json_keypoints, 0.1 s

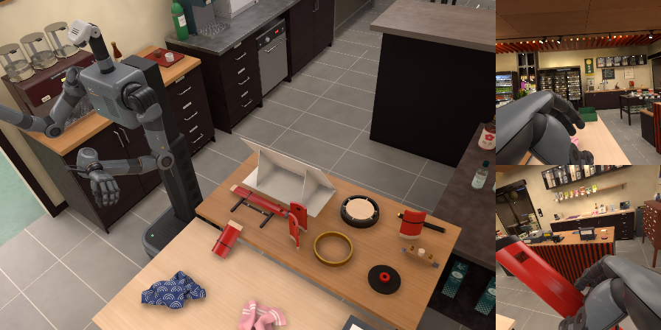R 628 -202 465, -1 74 -67, 100 0 -1, 23, tips 21 16 126, 26 70 127, 6 39 103, -15 69 123. L 478 374 352, 54 53 -66, 23 -84 -49, 34, tips 17 -22 124, 26 -72 125, 6 -72 124, -15 -72 121. Base. Camera 846 1469 1361, -54 -50 -68, -59 80 -12
{"right": {"points": [629.0, -291.2, 545.8, 606.9, -202.2, 465.5, 649.5, -202.3, 465.0], "thumb": [20.5, 15.8, 125.6], "index": [25.6, 70.4, 126.9], "middle": [5.6, 39.5, 102.8], "ring": [-14.5, 69.0, 123.2]}, "left": {"points": [413.7, 310.5, 431.1, 484.0, 351.8, 339.2, 471.8, 396.8, 365.6], "thumb": [17.1, -22.0, 123.8], "index": [25.8, -72.0, 124.6], "middle": [5.6, -72.1, 124.5], "ring": [-14.8, -72.3, 121.1]}, "base": [0.0, 0.0, 0.000]}

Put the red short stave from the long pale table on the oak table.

{"right": {"points": [629.4, -290.3, 546.1, 614.7, -201.4, 465.6, 642.3, -201.5, 465.3], "thumb": [20.4, 31.4, 123.9], "index": [24.8, 61.5, 125.9], "middle": [5.6, 41.5, 104.7], "ring": [-13.9, 62.9, 122.0]}, "left": {"points": [413.9, 310.8, 430.9, 484.3, 352.1, 339.0, 472.1, 396.9, 365.3], "thumb": [17.1, -21.7, 123.8], "index": [25.8, -71.4, 124.7], "middle": [5.6, -71.9, 124.5], "ring": [-15.2, -72.2, 121.1]}, "base": [9.6, 0.4, 0.089]}
